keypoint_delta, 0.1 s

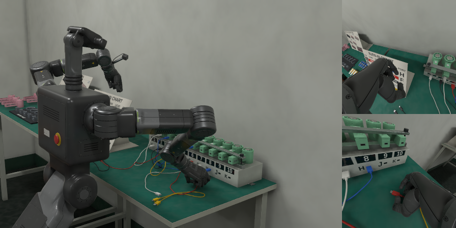R 127 768 1789, 8 92 39, 98 0 -20, 11, tips 17 29 106, 18 66 107, 6 44 74, -10 40 66, -21 39 59. L -254 455 2232, 27 96 -11, -5 -10 -99, 13, tips 17 -27 107, 17 -67 108, 7 -43 74, -10 -40 66, -22 -40 59. Base. Camera 776, 0 25 97, 100 -1 0

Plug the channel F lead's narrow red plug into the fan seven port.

R500510500501500500501500500t500500501i500500500m499500500r500500500l500500500 L500500500500500495500501504t500500500i500500500m500500500r500500500l500500500 B500500500
